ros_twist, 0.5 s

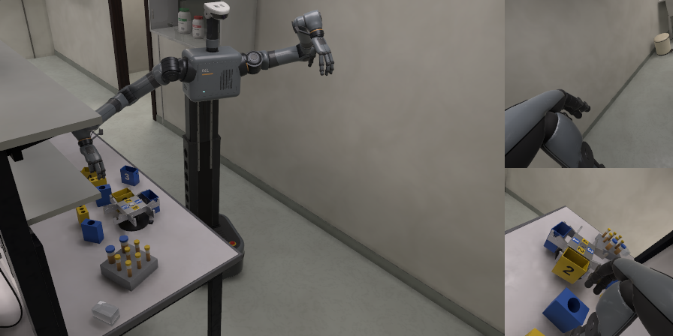R 255 -654 166, 2 1 -100, 98 18 2, 64, tips 16 6 124, 27 87 125, 6 87 125, -13 40 66. L 505 335 659, 0 0 -100, -100 0 0, 96, tips 17 13 122, 29 -106 123, 6 -107 125, -18 -107 121. Base. Camera 1995 -777 1238, -75 41 -53, 44 89 6

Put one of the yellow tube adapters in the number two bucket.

right_twist: {linear: {x: -0.116, y: -0.008, z: -0.064}, angular: {x: 0.00, y: 0.01, z: -0.08}}
right_gripper: {position: 0.064}
right_thumb: {thumb_x: 0.000, thumb_y: 0.000, thumb_z: 0.000}
right_index: {index_x: 0.000, index_y: 0.000, index_z: 0.000}
right_middle: {middle_x: 0.000, middle_y: 0.000, middle_z: 0.000}
right_ring: {ring_x: 0.000, ring_y: 0.000, ring_z: 0.000}
left_twist: {linear: {x: 0.000, y: 0.000, z: 0.000}, angular: {x: 0.00, y: 0.00, z: 0.00}}
left_gripper: {position: 0.096}
left_thumb: {thumb_x: 0.000, thumb_y: 0.000, thumb_z: 0.000}
left_index: {index_x: 0.000, index_y: 0.000, index_z: 0.000}
left_middle: {middle_x: 0.000, middle_y: 0.000, middle_z: 0.000}
left_ring: {ring_x: 0.000, ring_y: 0.000, ring_z: 0.000}
cmd_vel: {linear: {x: 0.000, y: 0.000}, angular: {z: 0.000}}
